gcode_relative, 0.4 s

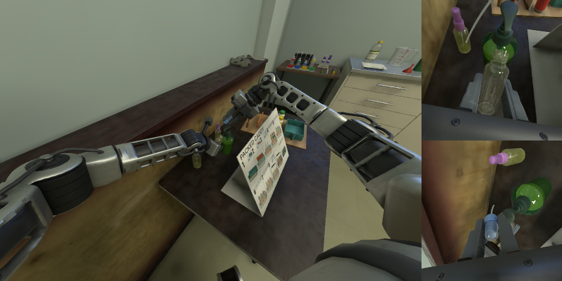R 582 -264 194, 26 59 -76, -31 -70 -65, 20. L 542 -201 97, 43 -62 -66, -86 -51 -8, 29. Base. Head -19 41. Camera 120 -28 528, 71 -25 -66, -33 -95 0

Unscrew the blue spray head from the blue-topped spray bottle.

T1 G91 G1 X0.0 Y0.2 Z-1.3 A0.0 B0.0 C0.0 S0.0
T2 G91 G1 X6.6 Y-13.5 Z-6.9 A-0.1 B-0.4 C-0.5 S0.0
